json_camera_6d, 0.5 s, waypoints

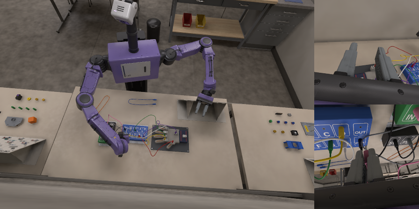R -247 211 1047, -19 -15 97, -98 12 -17, 10. L 272 56 944, -38 90 -23, -92 -36 13, 36. Base. Camera 1960, 6 -47 -88
{"right": {"position": [-0.247, 0.211, 1.047], "rotation": [0.088, 0.981, 0.172, -0.978, 0.118, -0.172], "gripper": 0.010}, "left": {"position": [0.272, 0.056, 0.944], "rotation": [-0.037, -0.260, -0.965, -0.925, -0.357, 0.131], "gripper": 0.036}, "base": [0.000, 0.000, 0.000]}

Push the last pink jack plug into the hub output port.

{"right": {"position": [-0.247, 0.229, 1.085], "rotation": [0.123, 0.973, 0.195, -0.978, 0.152, -0.142], "gripper": 0.000}, "left": {"position": [0.272, 0.055, 0.944], "rotation": [-0.036, -0.261, -0.965, -0.924, -0.358, 0.132], "gripper": 0.036}, "base": [0.000, 0.000, 0.000]}
